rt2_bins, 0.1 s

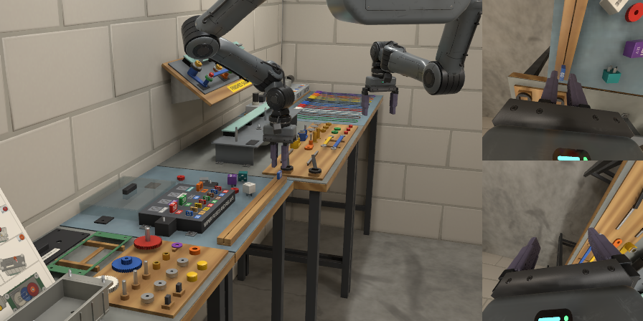R 504 -218 176, 0 0 -100, 0 100 0, 94. L 307 198 68, -1 0 -100, 52 85 -1, 22. Base. Camera -1393 677 610, 94 -20 -29, -21 -98 0

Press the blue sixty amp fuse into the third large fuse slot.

0 128 128 128 128 128 128 0 128 128 127 128 128 128 197 128 128 128
